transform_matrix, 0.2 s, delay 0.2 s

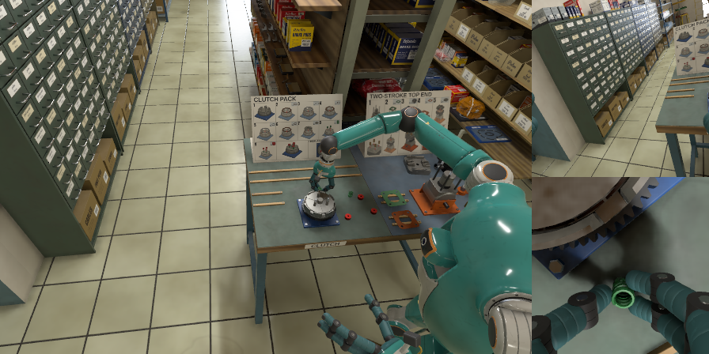R 535 -305 25, -1 -1 -100, 99 -13 0, 11, tips 0 -15 146, 12 12 147, -12 13 147. L 360 335 337, 81 -58 -7, -56 -75 -36, 126, tips 0 75 145, 12 -74 147, -12 -74 147. Base. Camera 445 679 1011, 23 -68 -70, -93 -36 4
right matrix: 0.129 0.992 -0.005 0.535 0.992 -0.129 -0.008 -0.305 -0.008 -0.004 -1.000 0.025; gripper: 0.011; thumb: 0.000 -0.015 0.146; index: 0.012 0.012 0.147; middle: -0.012 0.013 0.147
left matrix: -0.153 -0.561 0.813 0.360 -0.329 -0.747 -0.577 0.335 0.932 -0.356 -0.070 0.337; gripper: 0.126; thumb: 0.000 0.075 0.145; index: 0.012 -0.074 0.147; middle: -0.012 -0.074 0.147
base: 0.000 0.000 0.000

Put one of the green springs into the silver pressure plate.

right matrix: 0.129 0.992 -0.005 0.535 0.992 -0.129 -0.008 -0.305 -0.009 -0.004 -1.000 0.053; gripper: 0.000; thumb: 0.000 -0.006 0.142; index: 0.012 0.006 0.144; middle: -0.012 0.007 0.144
